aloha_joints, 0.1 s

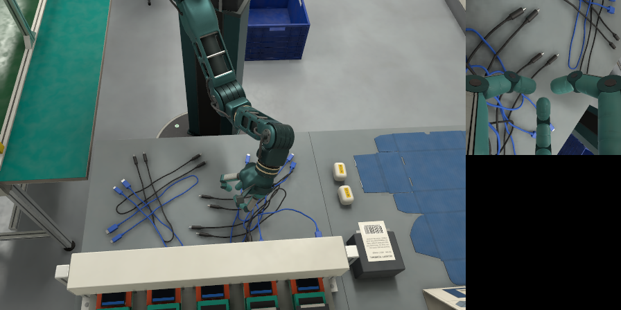R joints -50 42 80 -27 -98 169, 477 300 118, 11 -52 -85, -77 -59 26, 21, tips 0 -19 137, 16 9 137, -16 9 137. Torso joints 600. Base. Camera 933 427 1086, -50 -15 -85, -35 94 4
[-0.870, 0.730, 1.397, -0.472, -1.703, 2.953, 0.14, 0.000, -0.019, 0.137, 0.016, 0.009, 0.137, -0.016, 0.009, 0.137, 0.600, 0.000, 0.000, 0.000]

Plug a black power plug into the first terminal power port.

[-0.858, 0.691, 1.416, -0.467, -1.682, 2.956, 0.15, 0.000, -0.019, 0.136, 0.016, 0.010, 0.137, -0.016, 0.010, 0.137, 0.600, 0.000, 0.000, 0.000]
